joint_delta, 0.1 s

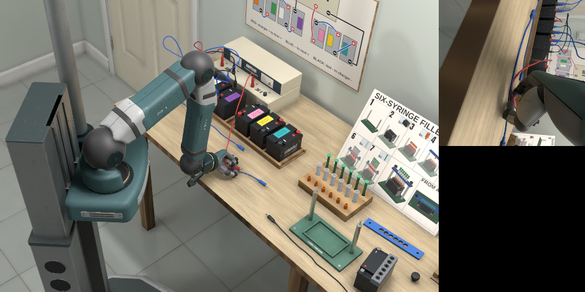R joints -44 64 127 -72 -63, 427 326 783, 79 0 -62, 2 100 2, 0, tips 18 36 105, 19 58 108, 7 44 63. Torso joints 677. Base. Camera 400 -1094 2226, -2 73 -68, 100 5 2

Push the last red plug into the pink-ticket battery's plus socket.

R501504498498501499t500504499i501495498m500500500 B500500500
